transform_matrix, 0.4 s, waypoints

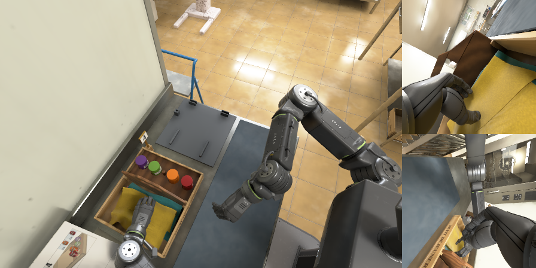R 428 99 193, 58 6 -81, -4 100 4, 0, tips 12 37 103, 18 44 105, 3 41 105, -10 42 103, -23 43 92. L 676 203 32, 37 -30 -88, -15 91 -38, 37, tips 12 -15 105, 18 -65 106, 3 -65 105, -11 -65 102, -23 -67 92. Base. Camera 391 239 857, 29 -44 -85, -86 -51 -3
right matrix: -0.811 -0.038 0.584 0.428 -0.007 0.998 0.056 0.099 -0.585 0.042 -0.810 0.193; gripper: 0.000; thumb: 0.012 0.037 0.103; index: 0.018 0.044 0.105; middle: 0.003 0.041 0.105; ring: -0.010 0.042 0.103; little: -0.023 0.043 0.092
left matrix: -0.915 -0.151 0.373 0.676 -0.274 0.913 -0.302 0.203 -0.295 -0.379 -0.877 0.032; gripper: 0.037; thumb: 0.012 -0.015 0.105; index: 0.018 -0.065 0.106; middle: 0.003 -0.065 0.105; ring: -0.011 -0.065 0.102; little: -0.023 -0.067 0.092
base: 0.000 0.000 0.000

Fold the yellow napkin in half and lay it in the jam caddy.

right matrix: -0.813 -0.038 0.581 0.429 -0.006 0.998 0.056 0.099 -0.582 0.042 -0.812 0.192; thumb: 0.012 0.039 0.103; index: 0.018 0.042 0.105; middle: 0.003 0.040 0.104
left matrix: -0.916 -0.152 0.371 0.676 -0.258 0.932 -0.256 0.206 -0.307 -0.330 -0.893 0.028; gripper: 0.038; thumb: 0.013 -0.014 0.105; ring: -0.010 -0.064 0.102
